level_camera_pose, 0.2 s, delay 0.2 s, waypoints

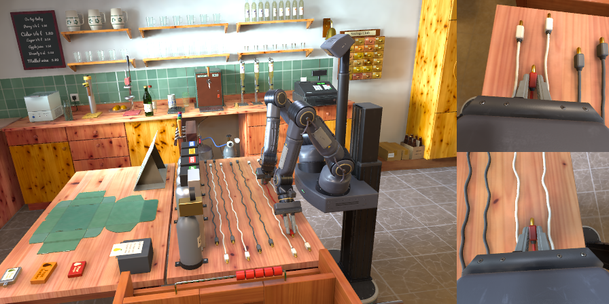R 164 807 1758, -7 82 57, 99 0 12, 15. L 224 806 1247, 6 82 -56, -99 0 -11, 16. Base. Camera 823, -2 33 94, 100 5 0
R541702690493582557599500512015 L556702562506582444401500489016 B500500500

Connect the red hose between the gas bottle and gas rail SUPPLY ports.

R541700689493582557599500512000 L556700562506582443401500489000
